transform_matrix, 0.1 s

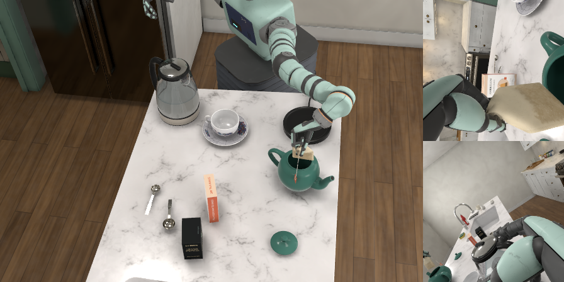R 441 -53 318, -31 93 -18, 95 31 -4, 81, tips 13 -10 103, 18 89 104, 3 90 105. L 429 723 213, 43 38 -82, -66 75 0, 0, tips 9 -34 106, 14 -44 106, 5 -38 53. Camera 1218 1508 1540, -34 -56 -75, -82 57 -5
right matrix: -0.015 0.949 -0.315 0.441 0.180 0.312 0.933 -0.053 0.984 -0.043 -0.175 0.318; gripper: 0.081; thumb: 0.013 -0.010 0.103; index: 0.018 0.089 0.104; middle: 0.003 0.090 0.105
left matrix: -0.611 -0.665 0.430 0.429 -0.546 0.747 0.380 0.723 -0.574 -0.003 -0.819 0.213; gripper: 0.000; thumb: 0.009 -0.034 0.106; index: 0.014 -0.044 0.106; middle: 0.005 -0.038 0.053

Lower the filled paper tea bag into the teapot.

right matrix: -0.015 0.949 -0.315 0.441 0.178 0.312 0.933 -0.053 0.984 -0.042 -0.174 0.318
left thumb: 0.014 -0.048 0.101; index: 0.016 -0.033 0.102; middle: 0.005 -0.038 0.054
